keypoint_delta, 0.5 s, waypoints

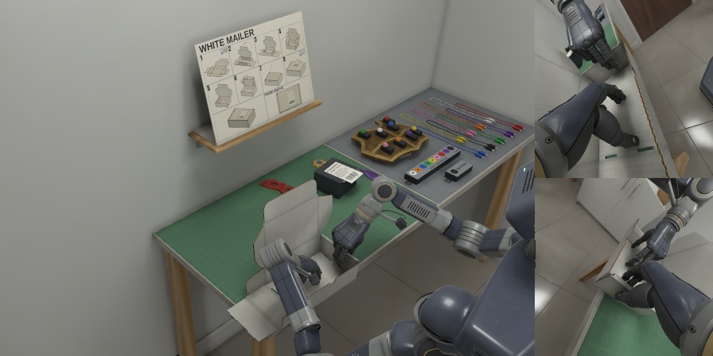R 236 1145 1202, -10 99 12, -75 0 -66, 11, tips 19 42 126, 23 77 126, 6 60 128, -10 43 56, -22 42 51. L 111 1173 1102, 0 100 2, -65 1 -76, 78, tips 15 0 125, 24 -94 125, 6 -93 126, -10 -40 66, -21 -39 60. Base. Camera 1952, 0 58 81, 100 -1 0

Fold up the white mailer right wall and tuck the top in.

R487518515510504457525502471t499520492i500506500m499483492r500500500l501499501 L498517500513500509495500487t499492501i500501500m499494501l500500499 B500500500
